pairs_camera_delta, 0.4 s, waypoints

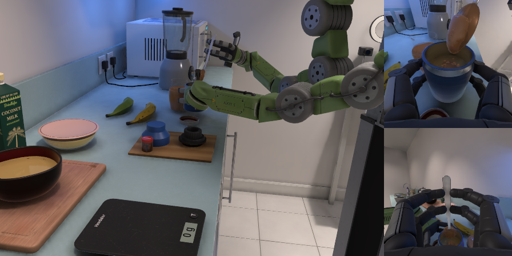R 68 -307 1355, -73 -11 -68, -63 -27 73, 7, tips 18 -12 130, 18 11 130, -18 10 131, -18 -10 131. L 12 -121 1381, -6 -8 99, 100 2 7, 76, tips 19 46 146, 18 -46 146, -18 -47 147, -18 48 147. Base. Camera 437, 4 -94 -34

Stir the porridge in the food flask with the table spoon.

R: position x=-63 y=-5 z=-54 rotation rx=+19.1 ry=+8.7 rz=-23.5 grip=-7 thumb thumb_x=+0 thumb_y=+2 thumb_z=-1 index index_x=+0 index_y=-5 index_z=-3 middle middle_x=+0 middle_y=-3 middle_z=-2 ring ring_x=+0 ring_y=+5 ring_z=-4 | L: position x=+0 y=-1 z=-1 grip=-15 thumb thumb_x=+0 thumb_y=-31 thumb_z=-5 index index_x=+0 index_y=+48 index_z=-14 middle middle_x=+0 middle_y=+48 middle_z=-13 ring ring_x=+0 ring_y=-49 ring_z=-13 | base forward=+0 left=+0 turn_left=+0.0
